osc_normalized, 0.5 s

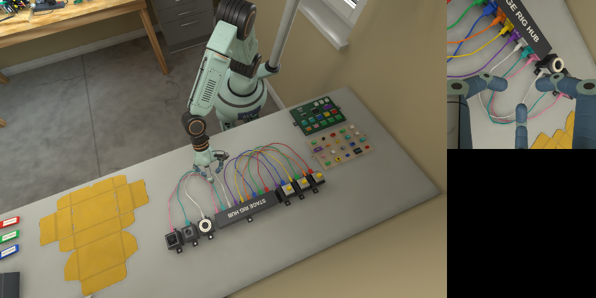R 411 -347 187, 50 -1 -87, 28 -94 18, 44, tips 0 -30 133, 26 15 133, -26 15 133. Base. Camera 705 -377 1019, -42 13 -90, 38 92 -4

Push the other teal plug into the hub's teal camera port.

done
